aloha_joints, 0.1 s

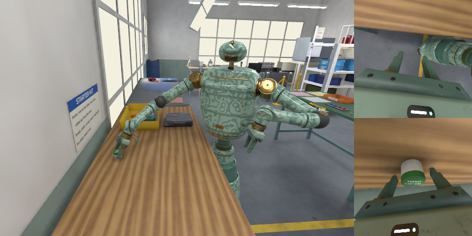R joints 50 44 -54 47 60 -52 -127, 589 -534 831, 44 -26 -86, 52 85 1, 84. L joints 40 66 -47 137 101 -98 31, 337 231 999, 13 -24 -96, -87 -49 1, 50. Torso joints 396. Base. Camera 1321 380 1518, -79 -49 -36, -53 85 2
[0.701, 1.159, -0.826, 2.390, 1.756, -1.718, 0.542, 0.45, 0.867, 0.763, -0.951, 0.815, 1.046, -0.902, -2.212, 0.76, 0.396, 0.000, 0.000, 0.000]

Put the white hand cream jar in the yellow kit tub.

[0.701, 1.159, -0.826, 2.389, 1.756, -1.718, 0.542, 0.45, 0.871, 0.756, -0.951, 0.798, 1.048, -0.894, -2.224, 0.73, 0.396, 0.000, 0.000, 0.000]
